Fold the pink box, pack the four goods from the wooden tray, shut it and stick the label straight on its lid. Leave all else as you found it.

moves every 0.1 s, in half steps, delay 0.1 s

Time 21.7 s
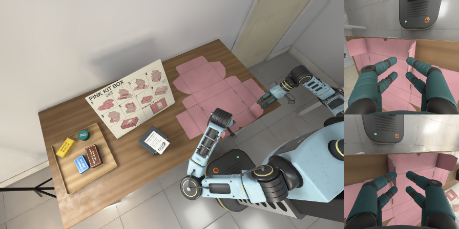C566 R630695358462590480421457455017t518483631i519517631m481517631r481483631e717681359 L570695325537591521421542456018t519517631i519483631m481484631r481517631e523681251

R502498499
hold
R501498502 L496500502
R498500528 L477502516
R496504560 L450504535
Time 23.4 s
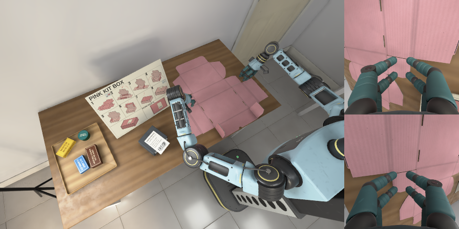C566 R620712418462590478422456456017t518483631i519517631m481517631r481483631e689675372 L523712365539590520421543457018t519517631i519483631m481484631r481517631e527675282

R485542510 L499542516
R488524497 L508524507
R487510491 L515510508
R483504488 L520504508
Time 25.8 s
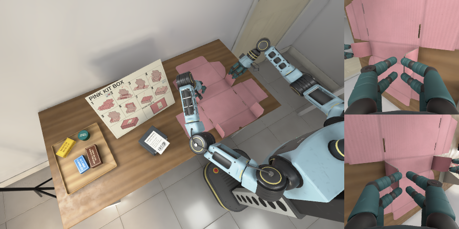C566 R597700412451583473428445459007t519493627i519517631m481517631r481494628e675672372 L542700381548584526427555460007t519506627i519483631m481484631r481506628e534673294

R458528474481500534500t500487504r500488504 L544528523521500465500t500513505r500514505
R459540475t500486504r500487504 L542538522t500514504r500515504
R463548478498500501500t500487503 L539544521502500499500t500509502r500513503
R470548479509500487500t500493501r500498500 L535546517492500515500t500501499r500504500
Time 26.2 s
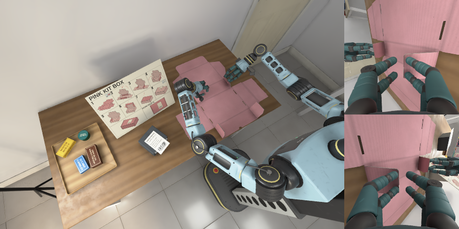C566 R589703407437569465440427466018t519482632i519517631m481517631r481484631e673678369 L549703385564569535440573467018t518518632i519483631m481484631r481517632e538678294

R478550482517500472500t500497501r500502499 L527550509483500528500r500498499
R488552488521500465500t500499500 L518552505480498536500t500497499
R496546495522500463500t500501500 L507546501479498539500r500497499
R502538499521500465500t500502499 L499538498482500536500t500498500r500498499
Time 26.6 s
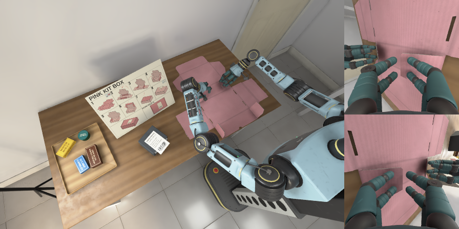C566 R585712405445578469432437462023t519477633i519517631m481517631r481482631e669678368 L553712387555578530432562462019t518519631i519483631m481484631r481518632e540679296

R504526498517502472500t500503499r500501500 L498526496485500529500
R502510499514502478500t500503499 L498510496489500523500
R504472498t500503500 L500472496494500514500
R507436501504500494500 L496434495t500501500
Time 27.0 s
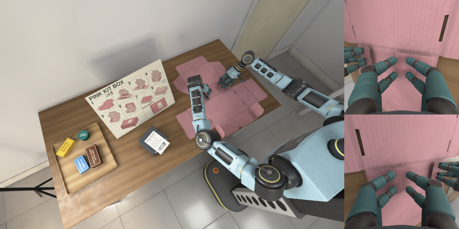C566 R586717405460589478423454456019t519481631i519517631m481517631r481483631e666676368 L553717387540589522422546457017t518516631i519483631m481484631r481517631e542677299

R526410512 L477412485
R546404522 L457404472
R568408534t500501499 L433410459
R577420540e539462526 L427420455
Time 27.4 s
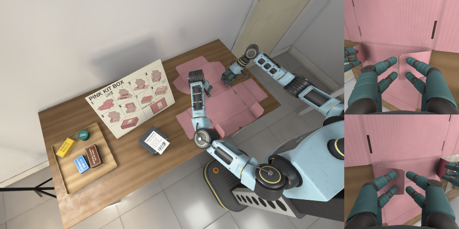C566 R589705407462590480421457456018t519483632i519517631m481517631r481483631e668672370 L549706385537590521421543456018t518517631i519483631m481484631r481516631e539673299

R561446530 L443446465
L470470479
R513488505 L488488490
hold
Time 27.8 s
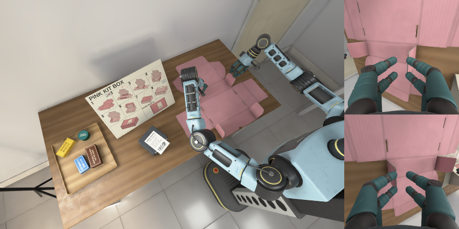C566 R599695412462590480421457456017t519484631i519517631m481517631r481483631e674668374 L540695380537590521421543457017t518517631i519483631m481484631r481516631e534669296

hold
hold
hold
R532504489 L493504468e482508476
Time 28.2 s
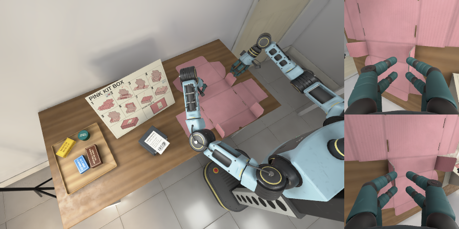C566 R599695413462590479421457456017t519484631i519517631m481517631r481483631e674667374 L539695379537590521421543457017t518517631i519483631m481484631r481516631e534669296

R564510480 L482508435
R601520475 L467520400
R627530474 L454528378
R644540481 L442542366
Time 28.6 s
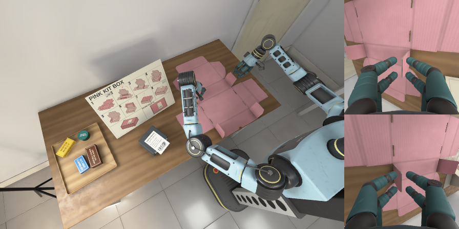C566 R607696411462590480421457456017t519484631i519517631m481517631r481483631e682672373 L537696372537590521421543457017t518517631i519483631m481484631r481516631e529672288

R651550487 L434550363
R656556491 L428556361
R652560493 L427558364
R639564493 L434562377
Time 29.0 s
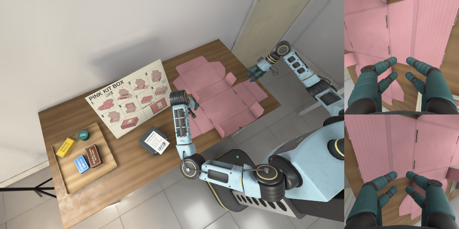C566 R631704408461590480421457456017t519484631i519517631m481517631r481483631e703678368 L526704350537590522421543457017t518517631i519483631m481484631r481516631e523678267

R616566491 L447566395
R575566490 L469566431
R535562490 L490562465
R507544492 L504544489
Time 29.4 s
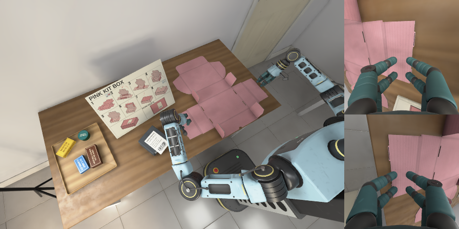C566 R650714407462590480422456456017t519484631i519517631m481517631r481483631e719678360 L517714333538590522421543457017t518517631i519483631m481484631r481516631e521678250

R497526493 L509526500498500501500
R488510490 L515510504
R485504487 L519502506
R486502489t500499501 L516500506
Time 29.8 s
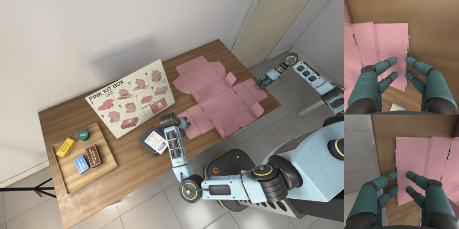C566 R651720406462590480421457456016t519484631i519517631m481517631r481484631e720679358 L518720332538590521421543456017t518516631i519483631m481484631r481516631e522679248

R490498494 L509498505
R493494495 L506492504r500500501
R496488495 L505486502
R496480495 L505478502
